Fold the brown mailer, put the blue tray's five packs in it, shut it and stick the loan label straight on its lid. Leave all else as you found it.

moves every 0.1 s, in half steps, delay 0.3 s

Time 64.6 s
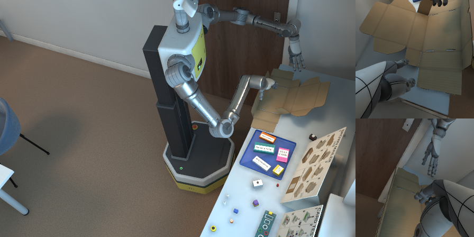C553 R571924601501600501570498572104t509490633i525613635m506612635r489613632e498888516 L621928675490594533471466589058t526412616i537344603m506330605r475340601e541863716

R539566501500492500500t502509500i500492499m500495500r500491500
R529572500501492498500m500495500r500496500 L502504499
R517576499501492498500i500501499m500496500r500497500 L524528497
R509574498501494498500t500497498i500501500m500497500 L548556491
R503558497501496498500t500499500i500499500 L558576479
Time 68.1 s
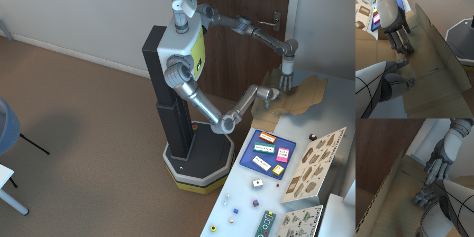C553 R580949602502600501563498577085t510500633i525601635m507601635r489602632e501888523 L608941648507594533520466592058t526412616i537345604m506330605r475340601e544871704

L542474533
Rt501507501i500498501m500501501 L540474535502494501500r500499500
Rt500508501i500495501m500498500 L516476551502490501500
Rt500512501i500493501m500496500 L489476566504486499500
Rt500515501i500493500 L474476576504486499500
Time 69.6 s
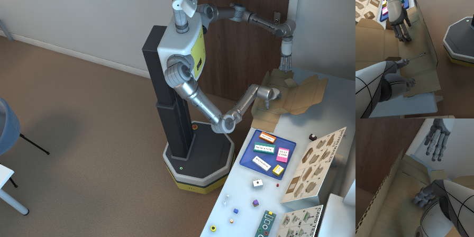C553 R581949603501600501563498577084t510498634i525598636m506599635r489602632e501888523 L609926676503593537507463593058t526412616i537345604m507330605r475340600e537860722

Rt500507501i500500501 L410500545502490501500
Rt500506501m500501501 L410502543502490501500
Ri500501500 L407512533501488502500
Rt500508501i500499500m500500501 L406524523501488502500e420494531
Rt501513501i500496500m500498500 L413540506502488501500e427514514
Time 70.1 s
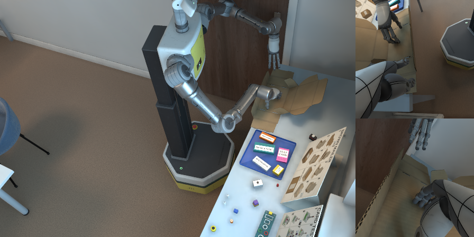C553 R581949603501600501563498578084t510498634i525598636m506599635r489602632e501888523 L588926687500592539498461592058t526412616i537345604m507330605r475340600e519857736

Rt501514501 L425554486502488501500e440532497
Rt501513501 L457560460502490501500e472554475
Rt500512501i500497500m501499500 L494558442502494501500
Rt500510501 L547532453498508501500
Rt500509501i500498500 L585504473494522500500
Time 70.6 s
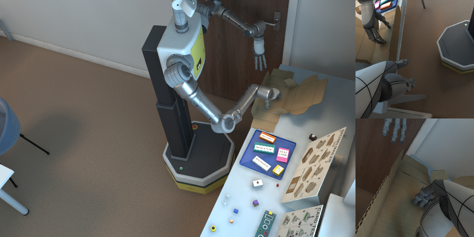C553 R580949603501600501563498578084t510498634i524598636m506599635r489602632e501888523 L565934691496592539488461591058t526412616i537345604m507330605r475340600e499857743

Rt500507501i500499500m500500501 L591484481494526498500
Rt500506501 L574480476496520499500
Ri500501500 L560478472498516499500r498500499
Rt500505501 L560480467500518500500
Rm500501501 L557486454501524498500r498499498
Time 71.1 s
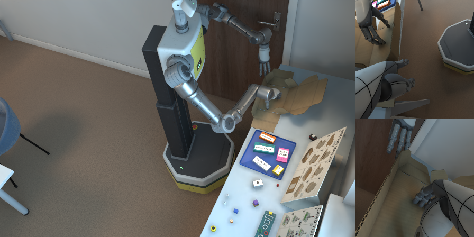C553 R581949603501600501563499578084t510498634i525598635m506599634r489602632e501888523 L577941682499593538497462593058t526412616i537345604m507330605r477341602e511865734

L553496434498530499500m498498498r500499499
L545514417498532499500
L534530412500532500500m498498497
Rt500506500 L502528430500524500500i500496494m500499498
L476516455501514498500i501495493m501499499r500500501
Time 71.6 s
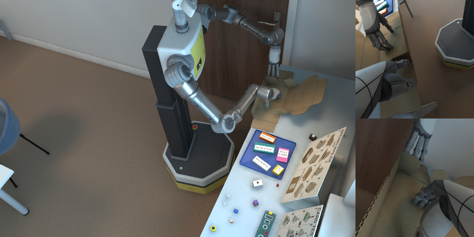C553 R581949603501600501563499578084t510498634i525598635m506598635r489602632e501888523 L592937671506593537516463591057t526412616i537345604m507332607r475340600e528866725

L474506482499506498500i501495492
L490500497498500499500i501495493
Rt500505501i500501500 L511496512500490500500i501496494e497504497
Rt500504501 L522492525500478500500
Rm500501501 L510486538500476500500i501499497
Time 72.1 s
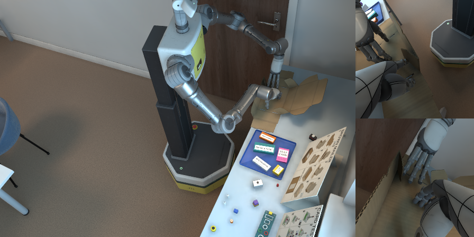C553 R580949602502600501563498578085t510498633i525599635m506599635r489602632e501888523 L593942657513593535532463587058t526412616i536343602m506331607r475340601e534870715

L490478549500478500500i501500498
L478476554500480500500i501500498
L475478555500480500500i502498495
L474490555496480501500i501498497
L472500554489480501500i500499499
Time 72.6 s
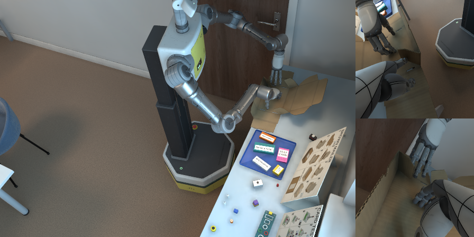C553 R581949603501600501563498578085t510498633i525598635m506599635r489602632e501888523 L594939666507593536516463592059t526412616i537342600m506331606r475341603e529868722

L470506554485478500500i499500500
L470506554484478499500
L470508552484478499500
L472506546485478500500
L481504530491486502500
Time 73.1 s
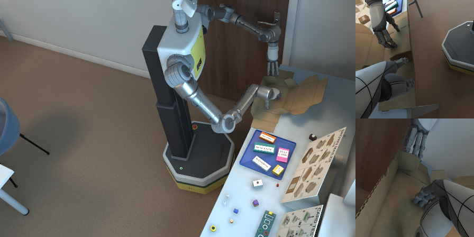C553 R581949603501600501563498578085t510498633i524598635m506599635r489602632e501888523 L587938680500596529498471596059t526412616i537342600m506331606r475341603e515864733

hold
L500500500500500500500
hold
L494502498501498498500
L471518500496486493500
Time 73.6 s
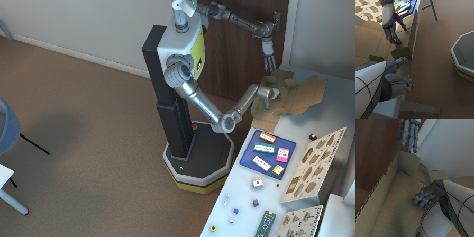C553 R581949603502600501563499578085t510498633i524598635m506599635r489602632e501888523 L582939687497598520487480597059t526412616i537342600m506331606r475341603e508862737

L444534500491474487500
L427544500488468484500e382536497
L430548496488466484500
L440556491489466482500
L452562486490466483500
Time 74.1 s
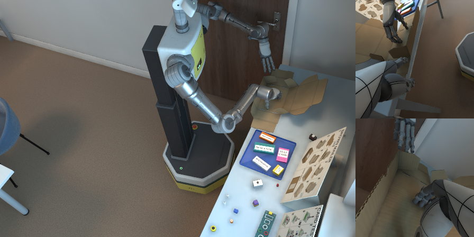C553 R581949603501600501563498578085t510498633i525598635m506599635r489602632e501888523 L577943687500598517477483596059t526412616i537342600m506331606r475341603e498864738

L463566483490466483500
L473566480489466482500
L478568475489466482500
L488564471490468483500
L522542467495480488500e482554418
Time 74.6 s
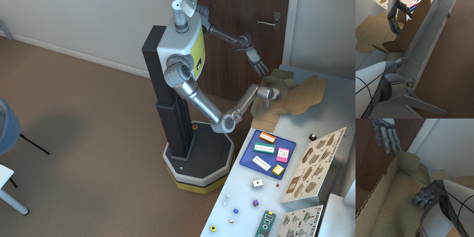C553 R581949603501600501563499578085t510498634i524598635m506599635r489602632e501888523 L563957685510599508448498585059t526412616i537342600m507331606r475341603e470877729

L556512464500492494500
L552472478507498492500
L524446495515498486500
L504446501518498482500
L500464500520498483500
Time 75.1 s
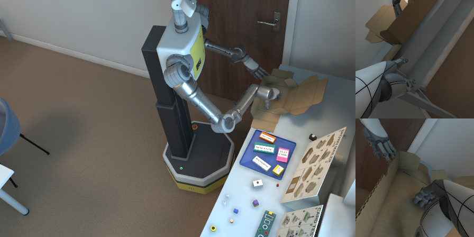C553 R580949603501600501563499578085t510498634i524599635m506599635r489602632e501888523 L566969678520598504431511572059t526412616i537342600m507331606r475341603e462890710

L501476498520498483500m499498497
L501478496520498483500m498497496
L507472498517504486500m498497495
L516466501514510494500m498496494
L524458503509514505500m498496493
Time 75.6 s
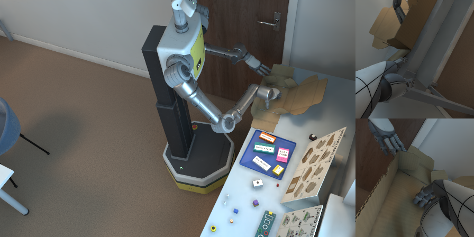C553 R581949603501600501563499578085t510498634i524598635m506599635r489602632e501888523 L570959678532593519431509572058t526412616i537342600m507333609r475342603e455893701

L524452503501514517500m498495492
L521454500495514524500m499495492e566476573
L518460495493514525500i499496495m501497496
L515464492492514527500i499495494m501499498
L514464489492514527500i500495494m501500500
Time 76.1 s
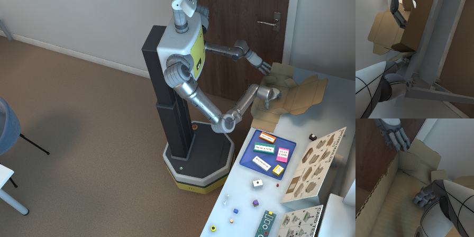C553 R581949603501600501563499578085t510498634i524599635m506599635r489602632e501888523 L574949679532591526439500579057t526412616i538346604m505331607r475341603e463891709

L515466484495516526500i501496494
L515466477497516524500
L514466475499518525500
L514468473500518523500
L514476473502518521500i502496494
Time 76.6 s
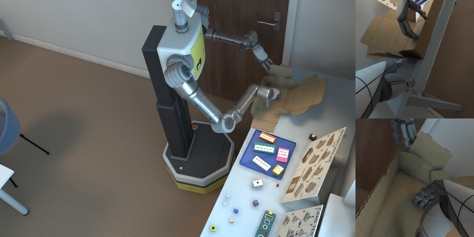C553 R581949603502600501563499578085t510498634i524598635m506599635r489602632e501888523 L577941677516597519449491586059t526412616i536342601m506330605r475341603e478885721

L512482472503516520500
L513484470503516518500i503496493
L513486470501516517500
L509490478501510511500
L503494488499504504500i504494489
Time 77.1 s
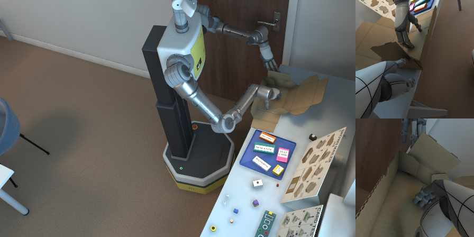C553 R581949603502600501563498578085t510498634i524598635m506599635r489602632e501888523 L580935671500598520465481592059t526412616i535342601m506330605r475341603e497880725

Li504493488
L498496499i504493488
L496494513494492498500i504495489
L494492529492484498500i504495490
L491500543490482497500i502496491
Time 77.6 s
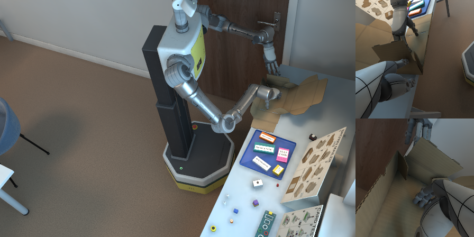C553 R581949603502600501563498578085t510498633i525598635m506599635r489602632e501888523 L582933667494597522473477594059t526412616i536343601m506330605r475341603e506878724

L495510546491482495500i501496492
L497516547491480495500i501497493e454504507
L497518547491480495500i500498494e454508501
L494538550491478495500i500498494
L493554552492476493500i499500499
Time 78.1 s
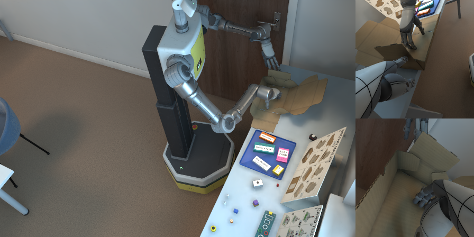C553 R581949603501600501563499578085t510498633i525599635m506599635r489602632e501888523 L580933676494599514460485590061t526412616i539338594m506330605r475341603e496878728

L496542536495482494500i498503505
L498516514i498503505
L500502500i499502503
L499500496500502500500
hold
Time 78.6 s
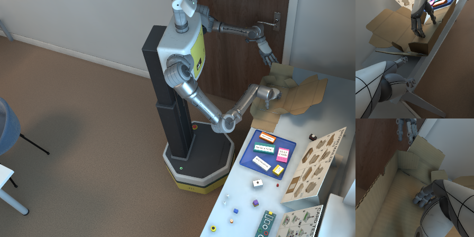C553 R581949603502600501563499578085t510498634i525599635m506599635r489602632e501888523 L579942687496600506445493583060t526412616i538340598m506330605r475341603e486880726

L500498500500500500500
R493522494
R493498494
R493472494504502501500t500503500
R495460494512512503500t500499500i500504500m501503500r500502500
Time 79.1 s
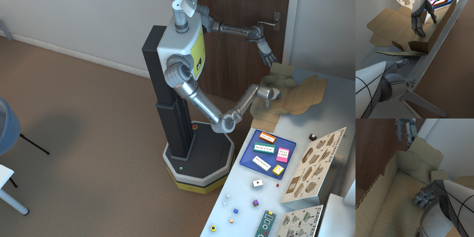C553 R581949603501600501563499578085t510498634i525599635m506599634r489602632e501888523 L579942687496600506445493583058t526412616i537344603m506330605r475341603e486880726

R496462493519522508500t499492500i500509500m501508500r500508500
R496472491522528509500t498489499i500510500m500511500r500510500
R499476489524530509500i500505500m500509500r500508500
R498480491524530509500i500504499
R498478491522530509500
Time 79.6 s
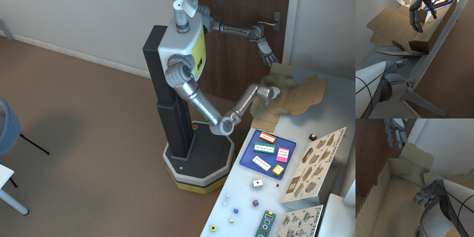C553 R580942602498600510571495570095t510495634i525607635m507606635r489607632e498889521 L580942687496600506445493583058t526412616i537344603m506330605r475341603e486880727

R498478491522530509500
R498478491522530509500
R498480493522528509500e472514504
R498478493523528507500e476508495
R499478489522530509500e473510500
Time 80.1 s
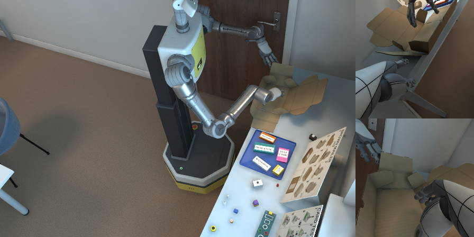C553 R580936600495595531588489547104t509490633i525613634m507613635r489613632e489894522 L580942687496600506445493583058t526412616i537344603m506330605r475341603e486880727

R499480489524530509500e472512504
R498480491524528509500e476510503
R501480490522528509500e474512511
R503480488522530509500e475510514
R504484487522530509500e476510510
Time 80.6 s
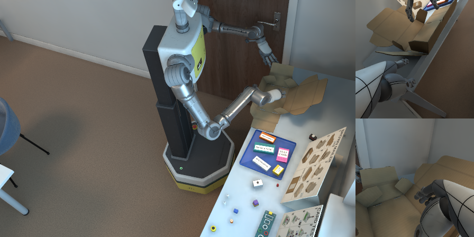C553 R580931599499586551597490520104t509490633i525613634m507613635r489613632e481898523 L580942687496600506445493583058t526412616i537344603m506330605r475341603e486880727

R504484487523528507500e480506505
R504484487523528507500e481508507
R506484487522530509500e483506510
R508484488524530509500e483508514
R508486486522530509500e483506516
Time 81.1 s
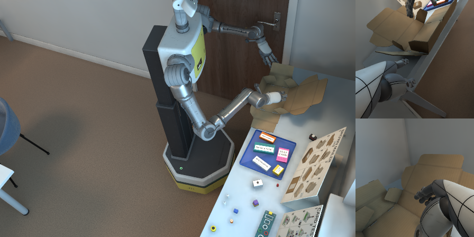C553 R582926597508574567600496493104t509490633i525613634m507613635r489613632e475900525 L580942687496600506445493583058t526412616i537344603m506330605r475341603e486880727

R508488486522530509500e484508518
R508488488522530509500e484508520
R508486488523528507500e485508523
R508484486523528507500e487506523
R506488487522528509500e487506523
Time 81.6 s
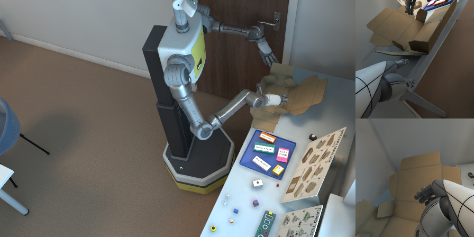C553 R586921594523559578593510465104t509490633i525613634m507613635r489613632e469902529 L580942687496600506445493583058t526412616i537344603m506330605r475341603e486880727

R502492492515518504500e493504517
hold
hold
hold
hold
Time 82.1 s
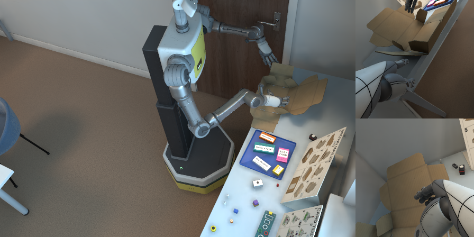C553 R588919592534548580585521451104t509490633i525613634m507613635r489613632e467904533 L580942687496600506445493583058t526412616i537344603m506330605r475341603e486880727

hold
hold
R499496498
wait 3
Rt500499500i500502500
Rt499492497i500510496m500506497r500503499
Rt498482491i500520488m500516490r500509494
Rt498477486i500523483m500524483r500517488
Rt498481487i500518484m500522482r500524481
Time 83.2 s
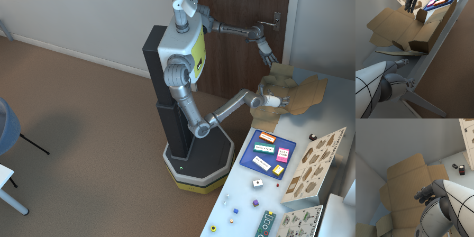C553 R588918591534548580585521451104t509489633i525613634m507613635r489613632e467904533 L580942687496600506445493583058t526412616i537344603m506330605r475341603e486880727

Rt499488490i500511488r500517486
Rm500506494
Rr500506495
hold
R494510507m500500499e503500497
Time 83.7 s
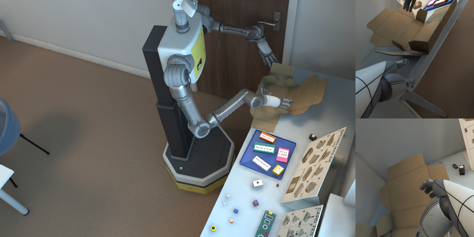C553 R588918591534548580585521451104t506462616i525641613m507641614r489639612e467904533 L580942687496600506445493583058t526412616i537344603m506330605r475341603e486880727

R489530518e501500496
R488542519e496500505
R490538512e493502510
R485526508500500500500
R474514511499500498500
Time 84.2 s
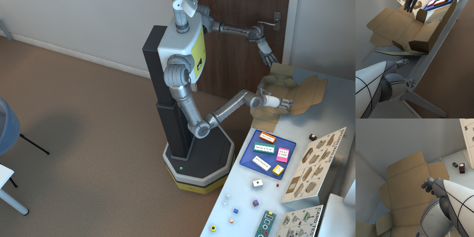C553 R587922594534549580585521451104t506461615i525643612m507642612r488643609e466904532 L580942687496600506445493583058t526412616i537344603m506330605r475341603e486880727

R464504517497500495500
R457502519496500493500
R455504520496500493500r500499500
R454510522495500490500
R456518523493500488500
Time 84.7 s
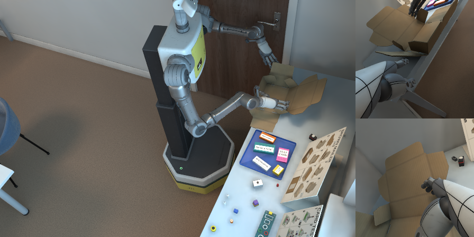C553 R582928597535549580585519451104t506461615i525643612m507642612r489644608e461905536 L580942687496600506445493583058t526412616i537344603m506330605r475341603e486880727

R459524519493500488500
R468524516494500486500r498499501
R481526507496500486500r496498502
R491526504496500486500
R493526502495500488500r495498503
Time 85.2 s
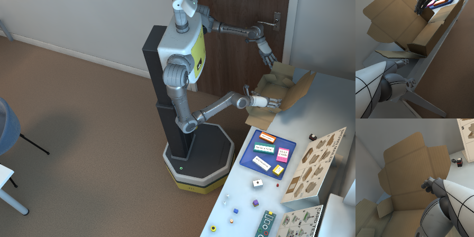C553 R572931602540550577586507450104t506461615i525643612m507642612r492644607e447906545 L580942687496600506445493583058t526412616i537344603m506330605r475341603e486880727

R493520502496502491500r495498502
hold
Rr501501500
Rr502501499
Rr502501499
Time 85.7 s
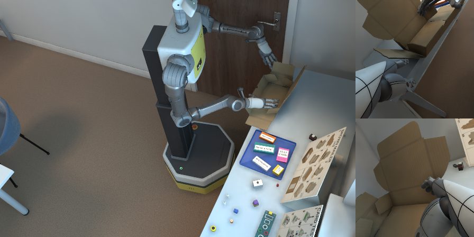C553 R569936604546550573586494450104t506461615i525643612m507642612r487642609e440905556 L580942687496600506445493583058t526412616i537344603m506330605r475341603e486880726

hold
hold
R501492498
R501484498e506502485
R502480499e508502481
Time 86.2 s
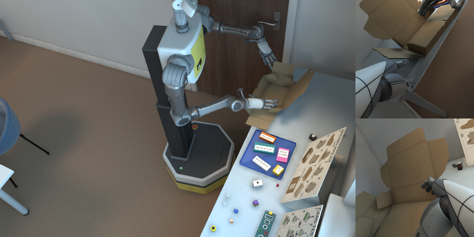C553 R569937604546550573586494450104t506461615i525643612m507642612r488643608e440905557 L580942687496600506445493583058t526412616i537344603m506330605r475341603e486880726

R502478499e507502490
R506468495505506506500
R508456494509514511500
R508450494510518515500
R510452493510514517500e521500498
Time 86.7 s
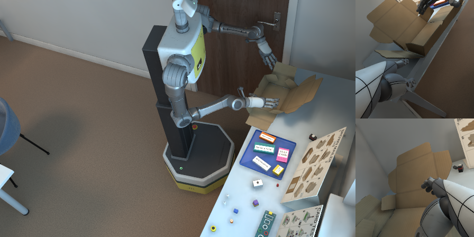C553 R570933603547550573586494449104t506461615i525643612m507642612r489643608e441906554 L580942687496600506445493583058t526412616i537344603m506330605r475341603e486880727

R515462486503500520500e555506433
R519472476496486522500e584502385
R521480471491478524500e601492367 L499498496
R522480473491474524500e607480377
R522480475489474524500e604470395
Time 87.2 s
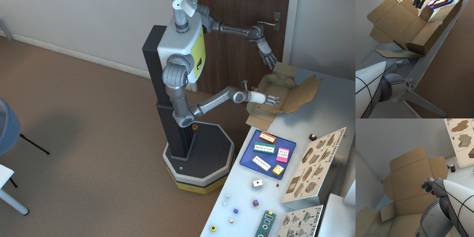C553 R573922601545553572581510443104t506461615i525643612m507642612r489643608e451906545 L579942687496600505445493583058t526412616i537344603m506330605r475341603e486880726

R522480475489474524500e601462413
R520480475491474524500
R520480475490472526500
R522480473489472524500
R522482473489474522500t500501500i500498502m500499502r500498502
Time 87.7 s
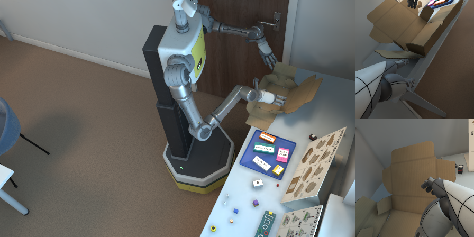C553 R578919595520564574588522457104t506461615i525643611m507642612r489643608e471901524 L580942687496600506445493583058t526412616i537344603m506330605r475341603e486880726

R514488479487472509500t500503502i500494505m500495505r500495505
R506492487485468494500t501507505i500491508m500492508r500492508
R501496488486468485500t501508508i500490509m500490509r500490509
R499498489486468483500t501511509i500490509m500489509r500489509
R501498490487468482500t501511507i500489509m500489509r500489509
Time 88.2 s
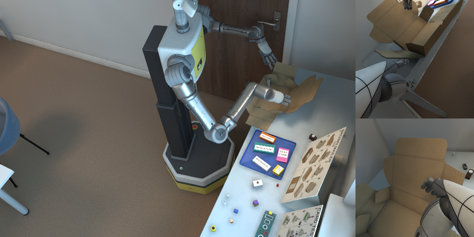C553 R582915590490572569590535476104t506462616i525640614m507641614r489641610e491889510 L580942687496600506445493583058t526412616i537344603m506330605r475341603e486880727

R501500490485468481500t501511505i500489508m500489508r500489508
R501500490486468483500i500494504r500495504
R499500489486468483500i500495503m500495503r500495503
R501498490486468483500t500502500i500496502m500497502r500496502
R498498491486468483500t500501500i500498501m500499500
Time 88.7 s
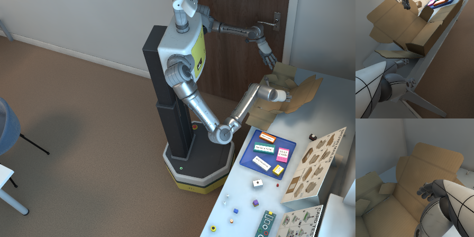C553 R582916587484582555598520500104t507478627i525624628m507624629r489624625e496882503 L580942687496600506445493583058t526412616i537344603m506330605r475341603e486880727

R498498491486468483500t499504501i500494502m500496501
R498500491486468483500t500501500i500500501m500499500
R499500489486468483500t500506501i500499500m500499500
R498500491486468483500t500518504i500492502m500496501
R496500491486468483500t500499500i500499500m500501500
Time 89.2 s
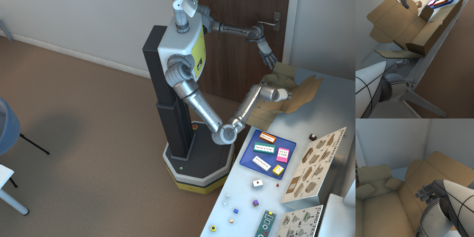C553 R583917584483591538596507527104t508484630i525617632m507618632r489618628e501875497 L580942687496600506445493583058t526412616i537344603m506330605r475341603e486880727

R496500491486468483500t499503500i500497501m500499500
R496500491486468483500t499492498i500504499m500502500r500499501
R498498491486470483500t499495499i500504499m500501500r500500501e522464483
R496500491486470483500t499494499e521464485
R496500491486468483500m500501500e520466487
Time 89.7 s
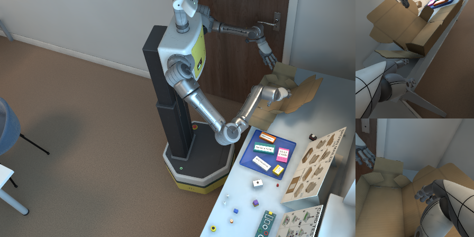C553 R583918581489597522585498553104t509491631i525613633m507616633r489618628e505868492 L580942687496600506445493583058t526412616i537344603m506330605r475341603e486880727

R496500491486468483500r500500499e517470490
R497500489486468483500e517472490
R496500491486468483500
R496502491487470486500
R498500493492480491500
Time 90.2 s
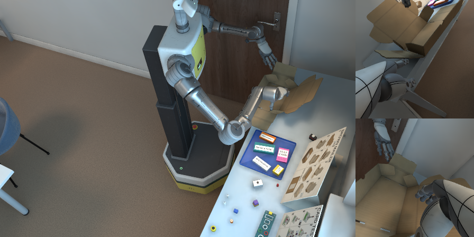C553 R583918578500600507566495575104t508485630i525617632m507617633r489618629e510860489 L580942687496600506445493583058t526412616i537344603m506330605r475341603e486880727

hold
R496498499
R496498499
hold
Ri499500500m499493501r500498501
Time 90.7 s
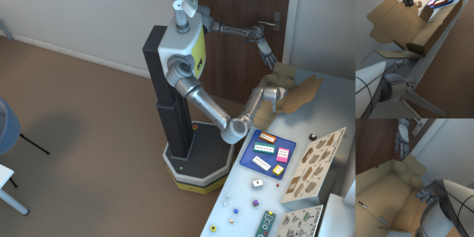C553 R584919576509600499549496587104t508485630i525617632m507618633r489618628e513855487 L580942687496600506445493583058t526412616i537344603m506330605r475341603e486880727

Rt500502501i496498501m498465496r499477502
Rt500503502i493496502m499441475r499443488
Rt500505503i493496502m501446456r500432455
Rt500503502m502469456r501456445
Rr502485463
hold
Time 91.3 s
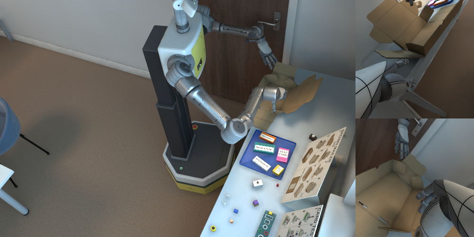C553 R584919576509600499549496587087t508487632i519615634m505566617r488572623e513855487 L580942687496600506445493583058t526412616i537344603m506330605r475341603e486880727

Rm500499497r500500494
hold
hold
Rm500500499
hold
